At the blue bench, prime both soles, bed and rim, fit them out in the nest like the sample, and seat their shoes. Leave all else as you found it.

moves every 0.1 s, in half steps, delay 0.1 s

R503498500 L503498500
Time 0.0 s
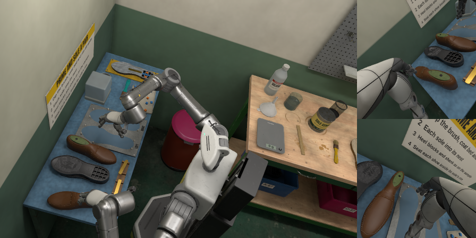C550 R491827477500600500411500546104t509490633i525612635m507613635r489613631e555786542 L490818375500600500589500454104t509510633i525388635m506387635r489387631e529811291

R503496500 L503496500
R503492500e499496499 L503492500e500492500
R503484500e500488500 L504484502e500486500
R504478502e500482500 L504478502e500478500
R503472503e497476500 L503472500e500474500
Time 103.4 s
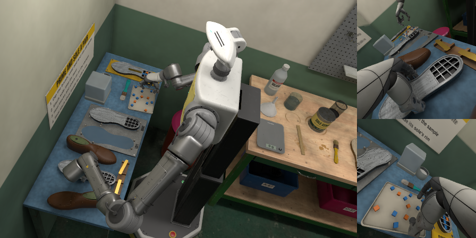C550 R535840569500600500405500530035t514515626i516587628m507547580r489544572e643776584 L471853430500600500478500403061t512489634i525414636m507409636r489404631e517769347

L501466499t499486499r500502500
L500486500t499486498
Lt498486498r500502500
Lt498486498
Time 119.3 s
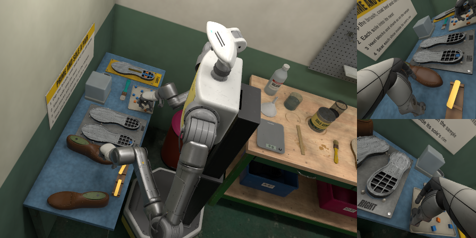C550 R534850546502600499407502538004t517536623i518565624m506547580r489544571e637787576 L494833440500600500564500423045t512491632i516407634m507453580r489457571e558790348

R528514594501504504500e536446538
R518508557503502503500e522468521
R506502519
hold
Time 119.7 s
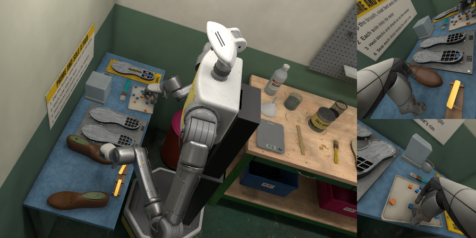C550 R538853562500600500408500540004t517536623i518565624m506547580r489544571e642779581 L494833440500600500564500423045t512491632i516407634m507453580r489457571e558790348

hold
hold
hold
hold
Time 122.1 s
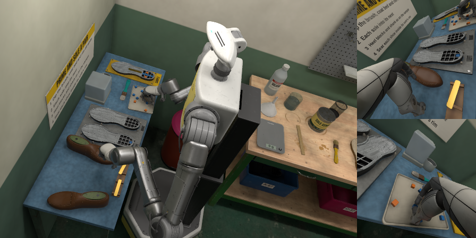C550 R536856561500600500409500540000t518539622i519563623m506547576r489544569e639783579 L494833440500600500564500423045t512491632i516407634m507453580r489457571e558790348

R487462457500498497500m500500497r500500497e480512502
R477474423499496493500e460538483
R471482404499496493500m500500497r500501497e449556463
R469486397499496493500e444562451
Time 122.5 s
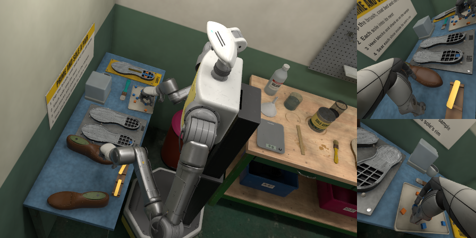C550 R532850547503600499408503539000t518539622i519563624m507547573r489544565e633790575 L494833440500600500564500423045t512491632i516407634m507453580r489457571e558790348

R469486397497496491500e439560447
R471486399497496491500e437556441
R471488399497496491500e436554434
R471490399496496493500e434548430
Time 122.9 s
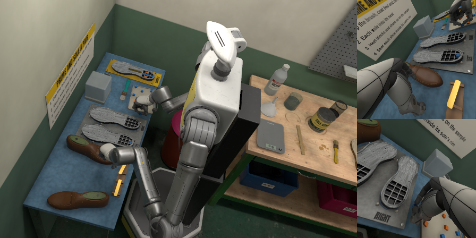C550 R525848524510600498407509536000t518539622i519563624m507547572r489545564e619802562 L494833440500600500564500423045t512491632i516407634m507453580r489457571e558790348

R471492399496494493500e433542428
R471494399497494491500e433536426
R471498399497496491500e433530423
R471502401497496491500e436522423
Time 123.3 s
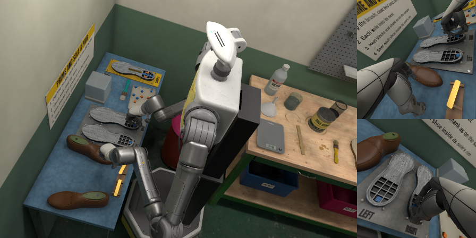C550 R518847499516599497407517532000t518540622i519563624m507547572r489545564e604811545 L494833440500600500564500423045t512491632i516407634m507453580r489457571e558790348

R472512403497496494500e442516426
R473520410497496494500
R485514446
R498504483
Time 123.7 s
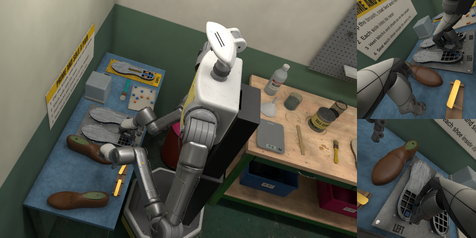C550 R513850484520598497407520530000t518540622i519563624m507547572r489545564e594813532 L494833440500600500564500423045t512491632i516407634m507453580r489457571e558790348

hold
hold
hold
hold
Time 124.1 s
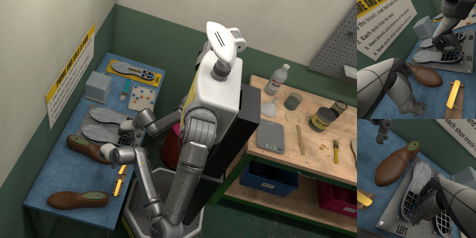C550 R513850484520598496407520530000t518540622i519563624m507547572r489545564e594813532 L494833440500600500564500423045t512491632i516407634m507453580r489457571e558790348

R500498503
hold
hold
hold
R501508501
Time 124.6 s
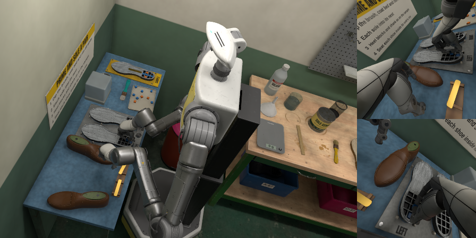C550 R513850484520598496407520530000t518540622i519563624m507547572r489545564e594813532 L494833440500600500564500423045t512491632i516407634m507453580r489457571e558790348

R503516500
R501512501
R500504503500500503500
R503502503504500519500
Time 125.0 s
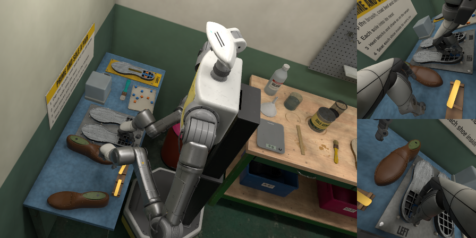C550 R513852484520598496407520530000t518540622i519563624m507547572r489545564e595813532 L494833440500600500564500423045t512491632i516407634m507453580r489457571e558790348

R510504502506500533500
R513506499505500528500
R509508497502500517500
hold
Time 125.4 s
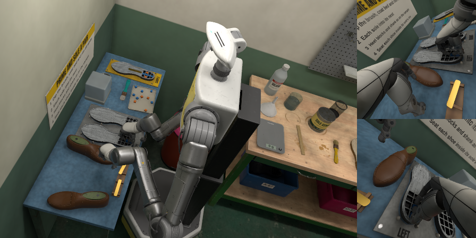C550 R513854484501600500405501530000t518539622i519563624m507547572r489545564e601812536 L494833440500600500564500423045t512491632i516407634m507453580r489457571e558790348

hold
hold
hold
Rt501504499i500497499m500501500
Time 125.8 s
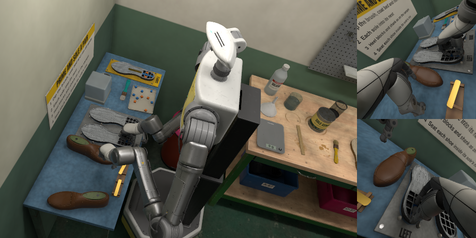C550 R513854484501600500405501530000t518540622i519563624m507547572r489545564e601812536 L494833440500600500564500423045t512491632i516407634m507453580r489457571e558790348

Rt500501500i500499500m500501500
R501498501t500499500i500501500m500499500
Rm500499500
R501498501t500498500i500501500
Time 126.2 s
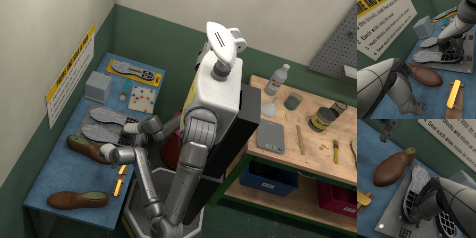C550 R513854484501600500405501530000t518539622i519563624m507547572r489545564e601812536 L494833440500600500564500423045t512491632i516407634m507453580r489457571e558790348

Rt500497500i500502500m500500504r500499503
Rm500500506r500499505
Rm500500506r500499506
R503496503i499500500m500500502
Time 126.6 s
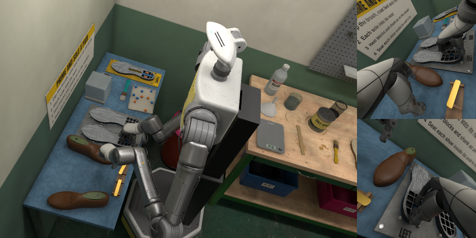C550 R513854484501600500405501530003t517536622i519565624m507546577r489544568e601812536 L494833440500600500564500423045t512491632i516407634m507453580r489457571e558790348

R503480503m500500502r500500503e496500507
R505468511500502503500m500501502
R517472542501508501500
R530484576500516500500
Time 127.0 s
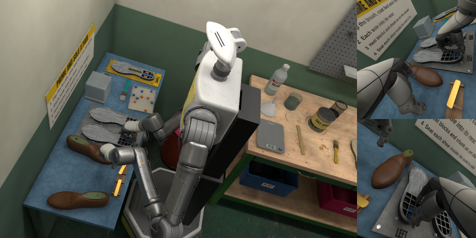C550 R515849490500600500406500534004t517536622i518565624m507547579r489544571e603812538 L494834440500600500564500423045t512491632i516407634m507453580r489457571e558790348

R538490593500520500500m500500501e554486546
R539492597500522500500e552482550
R539496597500522500500e555478547
R538500596501520499500e555474544
